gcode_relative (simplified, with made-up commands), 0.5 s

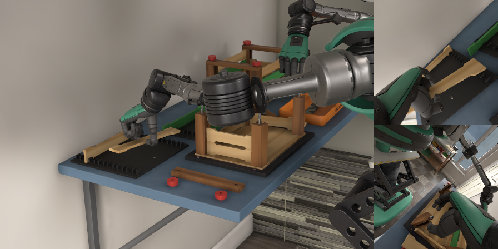R 352 -127 160, -1 0 -100, -24 97 0, 42, tips 15 19 124, 24 76 125, 6 76 125, -10 40 65, -22 39 59. L 653 212 44, 0 0 -100, -99 14 0, 13, tips 18 -27 106, 18 -65 108, 6 -45 63, -10 -43 56, -22 -42 51. Base. Camera -284 1435 667, 51 -79 -35, -84 -54 -3

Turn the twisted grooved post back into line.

T1 G91 G1 X-0.4 Y0.4 Z-35.2 A0.0 B0.1 C-0.4 S41.8
T1 M100 (thumb) 0.0 -5.4 1.0
T1 M100 (index) 0.0 1.6 0.0
T1 M100 (middle) 0.0 1.5 1.0
T1 M100 (ring) 0.0 0.0 3.0
T1 M100 (little) 0.0 0.0 2.0
T2 G91 G1 X0.0 Y0.0 Z0.0 A0.0 B0.0 C0.0 S0.0
